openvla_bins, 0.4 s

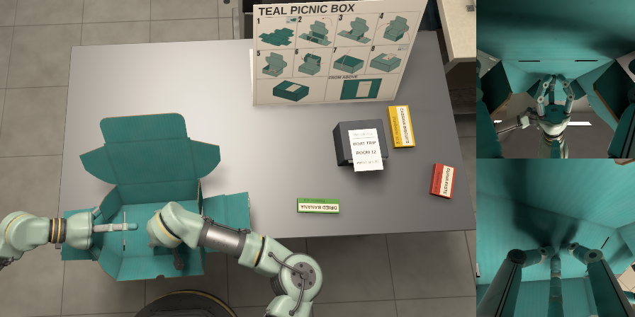R -203 196 983, -28 25 93, -95 -22 -23, 11, tips 0 -10 143, 14 8 147, -13 8 146. L -284 186 948, 87 9 49, -29 -71 64, 142, tips 0 108 127, 96 -56 128, -94 -54 130. Base. Camera 1016, 0 -25 -97

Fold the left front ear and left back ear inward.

128 128 128 128 128 128 38 128 124 130 128 128 128 128 128 128 128 120 115 112 149 122 255 128 129 128 128 128 128 128 128 128 128 128 128
